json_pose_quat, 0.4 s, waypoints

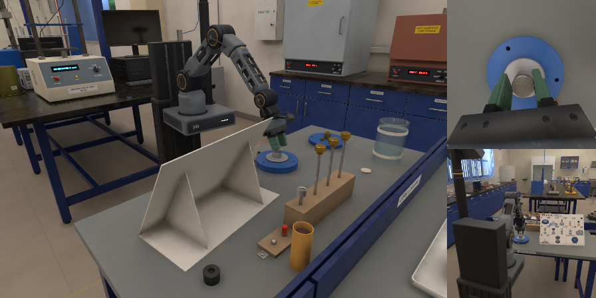R 620 89 911, 39 6 -92, 17 -98 0, 35. Base. Camera 1355 -646 1334, -77 50 -39, 55 83 -3
{"arm": {"position": [0.620, 0.089, 0.911], "rotation": [0.016, -0.976, -0.085, -0.200], "gripper": 0.035}, "base": [0.000, 0.000, 0.000]}

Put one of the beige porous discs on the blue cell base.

{"arm": {"position": [0.619, 0.089, 0.909], "gripper": 0.032}}
